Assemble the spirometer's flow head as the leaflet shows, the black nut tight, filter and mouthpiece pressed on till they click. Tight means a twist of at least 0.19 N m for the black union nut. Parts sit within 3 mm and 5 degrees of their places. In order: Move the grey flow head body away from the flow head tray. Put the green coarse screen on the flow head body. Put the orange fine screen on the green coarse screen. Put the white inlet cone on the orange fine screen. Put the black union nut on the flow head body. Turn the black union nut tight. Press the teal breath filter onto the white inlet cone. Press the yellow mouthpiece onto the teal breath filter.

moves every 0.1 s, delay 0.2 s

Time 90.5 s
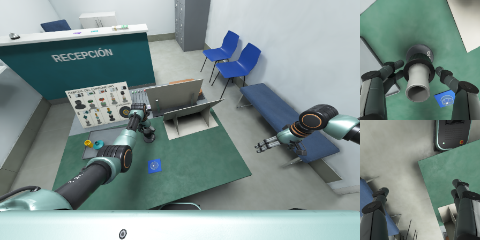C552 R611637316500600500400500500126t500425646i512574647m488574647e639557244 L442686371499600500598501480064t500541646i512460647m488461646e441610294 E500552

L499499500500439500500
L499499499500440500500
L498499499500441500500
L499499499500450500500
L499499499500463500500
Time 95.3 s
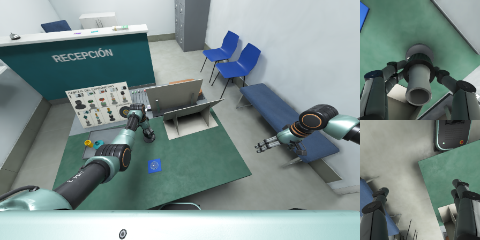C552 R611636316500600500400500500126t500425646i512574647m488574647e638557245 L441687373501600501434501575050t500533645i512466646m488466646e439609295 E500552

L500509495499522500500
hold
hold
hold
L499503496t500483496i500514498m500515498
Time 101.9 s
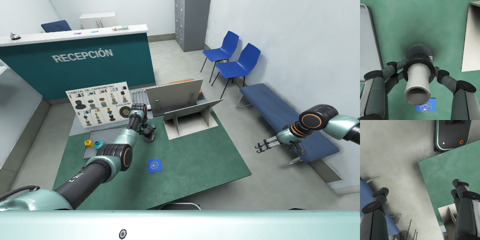C552 R611637316500600500400500500126t500425646i512574647m488574647e638557245 L441687372498600500600502502050t500533645i512466646m488467646e441609296 E500552

L500509494499537500500
L500509495499522500500
hold
hold
hold
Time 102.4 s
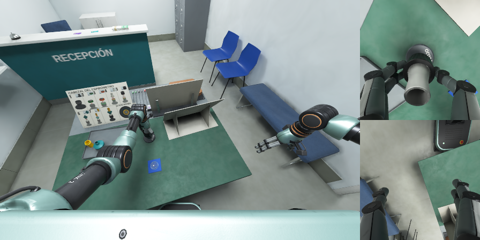C552 R611636316500600500400500500126t500425646i512574647m488574647e638557245 L441687372499600501580502440050t500533645i512466646m488466646e441610294 E500552

L500510495
L500511494
L500512494499504499500
L500513494499512500500
L500514493498518500500
L500514493498519500500
L500513494498517499500
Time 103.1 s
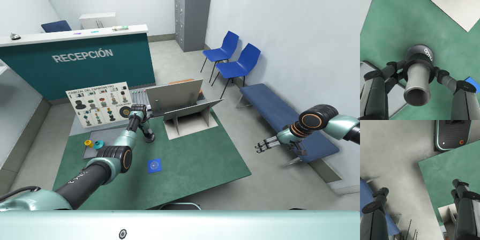C552 R611636316500600500400500500126t500425646i512574647m488574647e638557245 L441688372498600502573503432050t500533644i512466646m488466646e440610295 E500552

L500514494498514499500
L500514493498511500500
L500514493499510500500
L500514494498508499500
L500514494498506499500
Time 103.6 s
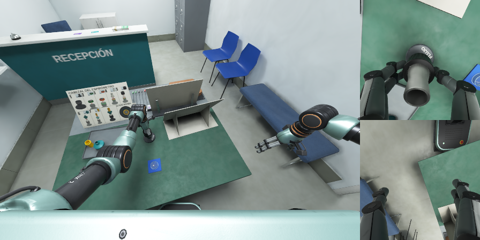C552 R611636317500600500400500500126t500425646i512574647m488574647e638557245 L441688372498600502554503416050t500533644i512465646m488466646e440610295 E500552

L500514494498504500500
L500514493498504500500
L500514494498504499500
L500514494498504499500
L499501501500500500500
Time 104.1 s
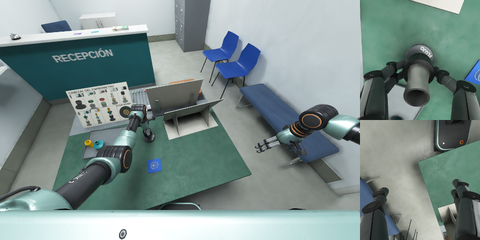C552 R611636317500600500400500500126t500425646i512574647m488574647e638557245 L441688372499600502547502412050t500533644i512465646m488466646e440610295 E500552

hold
hold
L499502498
L499502497500500500500
Lt500475492i500521495m500521495
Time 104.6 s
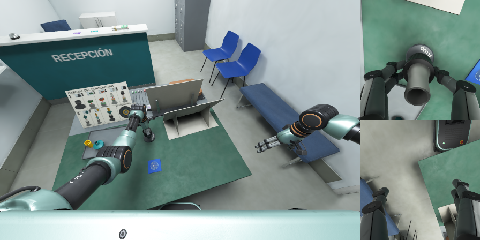C552 R611636316500600500400500500126t500425646i512574647m488574647e639557244 L441687372499600502547502412050t500533645i512465646m488466646e441610293 E500552

Lt500491498i500508499m500507499
L499503497t500501500i500499500m500499500
Lt500502500i500498500m500498500
L499502497t500503500i500497500m500497500
L499500498t500504500i500497500m500497500
L499497498500499500500t500513501i500489500m500488500
L499488498500496500500t500514501i500487500m500488500
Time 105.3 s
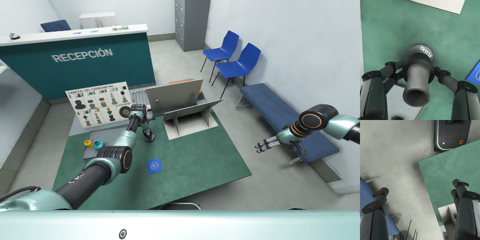C552 R611636316500600500400500500126t500425646i512574647m488574647e639557244 L441688372499600502547502412057t500536644i512461646m488462646e441610293 E500552

L499477498501492499500i500491500
L497463498502485497500
L492455496503478494500
L482462493509477488500
L474477489515478483500
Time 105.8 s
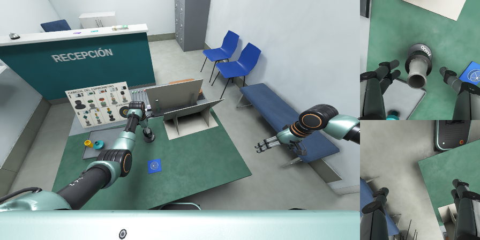C552 R611637316500600500400500500126t500425646i512574647m488574647e639557244 L441679371500600503558502418083t500550645i512450646m488451647e440613290 E500552

L467490484521480480500
L463496483527481479500
L459502480529480482500
L456504479527477486500
L451506477523473490500
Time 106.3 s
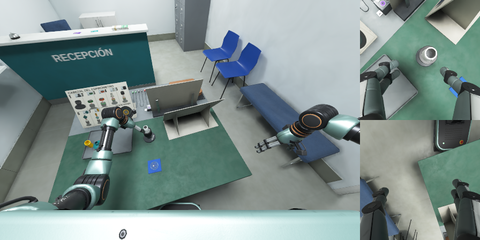C552 R611636316500600500400500500126t500425646i512574647m488574647e639557244 L428668367522591536585501447083t500551645i512450646m488450646e419624266 E500552

L444508476517469495500
L440510475511467498500
L438512475506466499500
L440514476502467500500
L440517476501467501500
